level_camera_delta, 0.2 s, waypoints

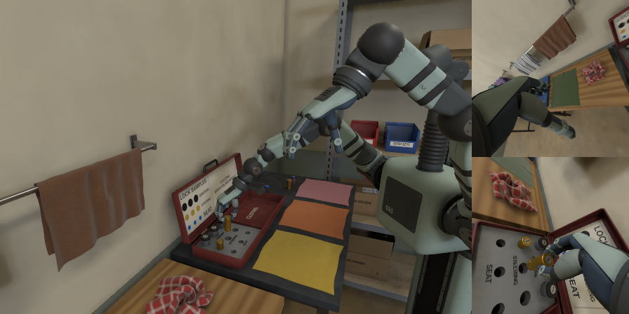R -40 504 868, -3 100 -2, -94 -4 -33, 17, tips 13 23 104, 20 53 105, 5 52 105, -8 36 47. L 140 145 487, 0 100 0, 99 0 16, 81, tips 13 10 103, 18 -89 104, 3 -89 105, -11 -90 102. Base. Camera 616, -1 30 95, 100 2 0

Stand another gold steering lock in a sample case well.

R500517500500505500486t501512497i499492498m500496498r500499500 L500500501500500500500 B500500500
